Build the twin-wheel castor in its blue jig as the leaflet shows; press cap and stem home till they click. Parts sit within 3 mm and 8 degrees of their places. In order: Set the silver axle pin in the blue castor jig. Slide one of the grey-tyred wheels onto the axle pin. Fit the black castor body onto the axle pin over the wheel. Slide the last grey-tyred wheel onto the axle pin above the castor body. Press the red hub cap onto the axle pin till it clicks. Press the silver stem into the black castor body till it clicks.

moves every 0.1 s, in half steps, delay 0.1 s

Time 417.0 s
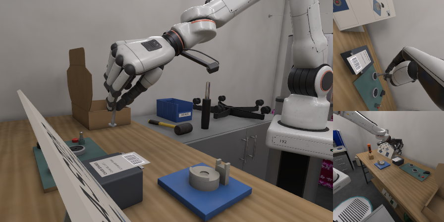C512 R471525375446582520445484418000t521557676i523581678m509564589r486561580l469559572e602427431

R537506493500490500500
R539502492500490500500
R541500492500488500500
R557504489502482500500
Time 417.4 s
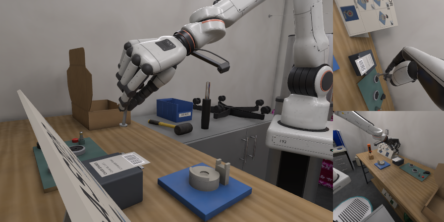C512 R478525373444581516453484413000t521557676i523581678m509564589r486561580l469559572e607424434

R576506483502474500500
R590510480503468495500
R596518479505466493500
R593526477504466491500
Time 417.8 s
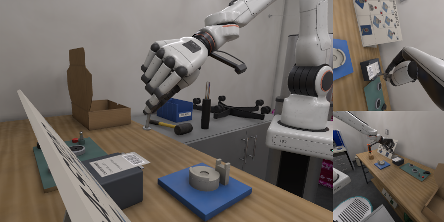C512 R495526369442581506471487405000t521557676i523581678m509564589r486561580l469559572e616422438

R591532478506466489500
R584536479507466486500
R576540481509466484500
R562542484511470484500
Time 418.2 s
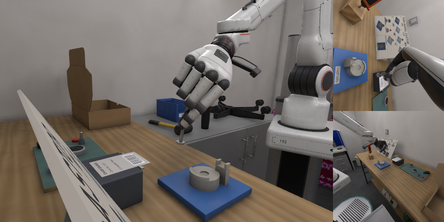C512 R514532364448585496495492400000t521557676i523581678m509564589r486561580l469559572e622421440

R549544488511476484500
R531540494507484486500
R516532497504490491500
R506522499501494496500
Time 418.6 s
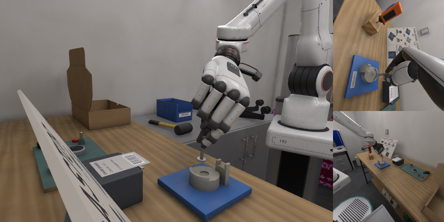C512 R524541362456590495511499401000t521557676i523581678m509564589r486561580l469559572e619421438

R502512500
hold
hold
hold
hold
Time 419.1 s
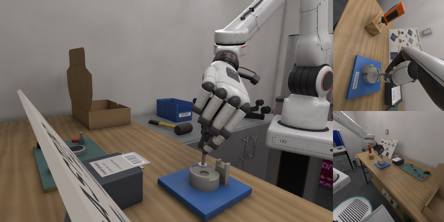C512 R524544362458590494512499401000t521557676i523581678m509564589r486561580l469559572e616422437

hold
R498500502
hold
hold
R502498500
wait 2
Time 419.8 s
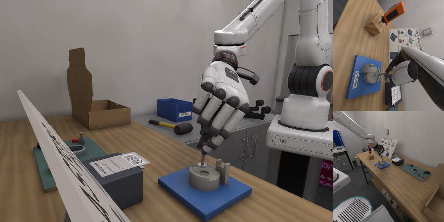C512 R524544362458590494512499401000t521557676i523581678m509564589r486561580l469559572e616422437

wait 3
R500500502
R503502504498500498500
R505504507496500499500
R506506509494500499500
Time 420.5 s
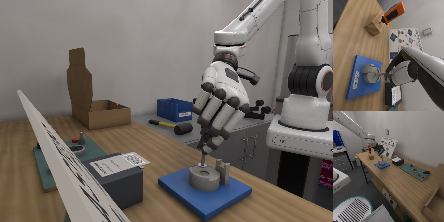C512 R524544362458591493512498401000t521557676i523581678m509564589r486561580l469559572e616422437

R506506509494500499500
R506508509493500497500
R503506505
R501506504496500501500
